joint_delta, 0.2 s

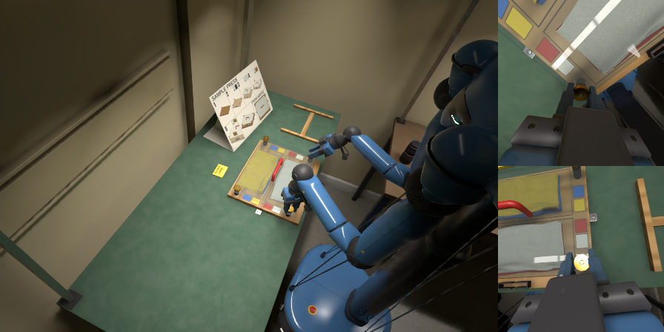R joints 22 -18 114 22 -67 -38, 436 -277 53, 58 13 -80, 22 -97 0, 28. L joints -27 -2 106 0 -105 -20, 385 63 47, 0 1 -100, -72 -69 0, 27. Torso joints 747. Base. Camera 265 770 1069, 28 -59 -75, -85 -52 9

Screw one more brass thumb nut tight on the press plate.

R500499502498499501472 L499500501499500305493 B500500500
